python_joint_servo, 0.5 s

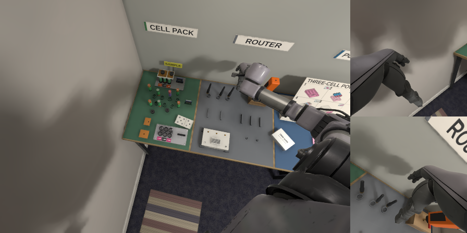R joints -20 50 91 12 -53 72, 365 -630 196, 0 0 -100, 61 -80 0, 96, tips 15 -12 123, 26 105 124, 5 106 126, -11 40 66, -27 37 60. L joints -63 8 141 -15 -35 49, 196 293 269, 22 -20 -96, -89 -45 -11, 96, tips 15 12 123, 26 -105 124, 5 -106 125, -16 -106 122, -40 -102 103. Torso joints 675. Base. Camera 202 -37 960, 27 -24 -93, -66 -75 0
right.servo_j([-0.351, 0.870, 1.585, 0.210, -0.922, 1.255])
right.gripper.move(0.096)
right.move_thumb(0.015, -0.012, 0.123)
right.move_index(0.026, 0.105, 0.124)
right.move_middle(0.005, 0.106, 0.126)
right.move_ring(-0.011, 0.040, 0.066)
right.move_little(-0.027, 0.037, 0.060)
left.servo_j([-1.102, 0.137, 2.464, -0.270, -0.604, 0.858])
left.gripper.move(0.096)
left.move_thumb(0.015, 0.012, 0.123)
left.move_index(0.026, -0.105, 0.124)
left.move_middle(0.005, -0.106, 0.125)
left.move_ring(-0.016, -0.106, 0.122)
left.move_little(-0.040, -0.102, 0.103)
torso.move(0.675)
base.move(0.000, 0.000, 0.000)

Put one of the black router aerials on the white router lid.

right.servo_j([-0.341, 0.850, 1.569, 0.198, -0.914, 1.243])
right.gripper.move(0.073)
right.move_thumb(0.015, 0.005, 0.125)
right.move_index(0.025, 0.092, 0.126)
right.move_middle(0.005, 0.092, 0.126)
right.move_little(-0.027, 0.037, 0.059)
left.servo_j([-1.102, 0.139, 2.464, -0.271, -0.604, 0.860])
